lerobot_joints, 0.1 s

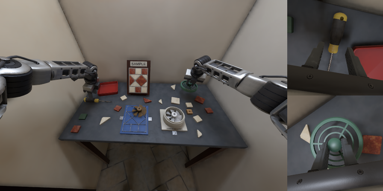R joints 74 33 -78 53 -119 66 45, 657 -327 111, 39 -15 -91, -37 -93 0, 27. L joints 89 27 -124 49 -83 68 110, 583 342 70, 2 28 -96, 100 -7 0, 46. Torso joints 470. Base. Head 0 45. Camera 121 0 525, 71 0 -71, 0 -100 0
{"right_j1.pos": 73.8, "right_j2.pos": 33.5, "right_j3.pos": -78.5, "right_j4.pos": 53.2, "right_j5.pos": -119.3, "right_j6.pos": 65.7, "right_j7.pos": 45.3, "right_grip.pos": 24, "left_j1.pos": 89.4, "left_j2.pos": 27.1, "left_j3.pos": -124.5, "left_j4.pos": 49.4, "left_j5.pos": -83.1, "left_j6.pos": 68.4, "left_j7.pos": 109.6, "left_grip.pos": 42, "t1.pos": 469.8, "forward.pos": 0.0, "left.pos": 0.0, "turn_left.pos": 0.0, "pan.pos": -0.1, "tilt.pos": 45.0}

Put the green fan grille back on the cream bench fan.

{"right_j1.pos": 73.8, "right_j2.pos": 33.4, "right_j3.pos": -78.5, "right_j4.pos": 53.0, "right_j5.pos": -119.3, "right_j6.pos": 65.6, "right_j7.pos": 45.3, "right_grip.pos": 16, "left_j1.pos": 91.3, "left_j2.pos": 27.9, "left_j3.pos": -124.3, "left_j4.pos": 51.0, "left_j5.pos": -83.1, "left_j6.pos": 69.9, "left_j7.pos": 109.8, "left_grip.pos": 42, "t1.pos": 469.7, "forward.pos": -0.1, "left.pos": 0.0, "turn_left.pos": 0.0, "pan.pos": -0.1, "tilt.pos": 45.0}
